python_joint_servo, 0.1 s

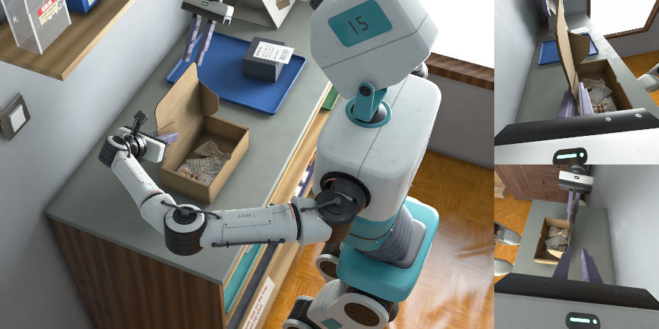R joints 104 29 -83 56 -55 86 -57, 593 -100 1122, 4 62 -78, 100 -3 2, 25. L joints 96 39 -102 70 -29 64 -78, 566 83 1006, -2 -82 -58, -100 2 0, 10. Torso joints 340. Base. Camera -165 1031 2309, 30 -56 -77, -89 -46 -1
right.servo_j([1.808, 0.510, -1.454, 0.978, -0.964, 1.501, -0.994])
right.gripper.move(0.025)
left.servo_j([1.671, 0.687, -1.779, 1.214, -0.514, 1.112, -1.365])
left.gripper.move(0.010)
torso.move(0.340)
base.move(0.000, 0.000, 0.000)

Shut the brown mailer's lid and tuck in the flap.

right.servo_j([1.860, 0.402, -1.482, 0.969, -1.049, 1.432, -0.937])
left.servo_j([1.667, 0.689, -1.775, 1.214, -0.510, 1.112, -1.368])
left.gripper.move(0.000)
